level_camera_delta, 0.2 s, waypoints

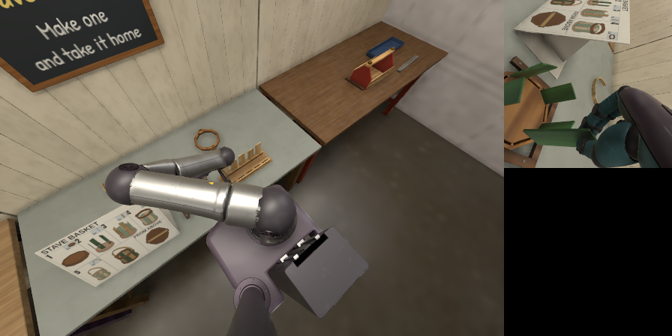R -250 820 400, -25 89 37, -88 -5 -47, 0, tips 15 40 125, 21 55 125, 6 55 126, -10 40 66, -22 39 59. Base. Camera 1033, 0 88 47, 100 0 0

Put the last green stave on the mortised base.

R502578498500480501499t499507498i500496499m500497499r500500500l501500501 B500500500
